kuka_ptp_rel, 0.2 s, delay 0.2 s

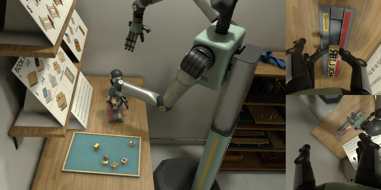R joints 128 3 -118 85 -68 40 79, 545 1 425, 0 0 -100, 0 100 0, 126, tips 0 -75 145, 23 74 147, 0 74 147, -23 74 147. L joints 17 -8 12 86 -46 -105 -104, 542 200 60, 0 0 -100, 76 65 0, 23, tips 0 22 145, 23 -78 145, 0 -18 146, -23 -79 145. Torso joints 840. Base. Camera -262 1307 1205, 38 -70 -61, -84 -54 9

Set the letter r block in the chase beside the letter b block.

L: PTP_REL {A1 -0.02, A2 0.34, A3 -0.59, A4 -0.58, A5 0.11, A6 0.66, A7 0.45}
L: GRIP(7.9)
